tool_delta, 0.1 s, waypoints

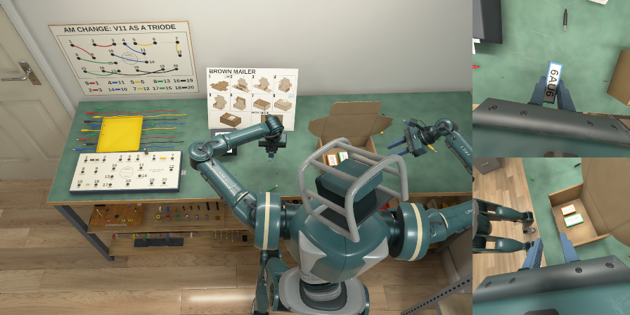R 585 1141 805, -67 74 5, 8 1 100, 35. L 122 1227 880, 2 98 18, 100 -1 -9, 22. Base. Camera 1360, -2 82 57, 100 2 0

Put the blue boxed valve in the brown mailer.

R502499500 L500500500501500499493 B507474513
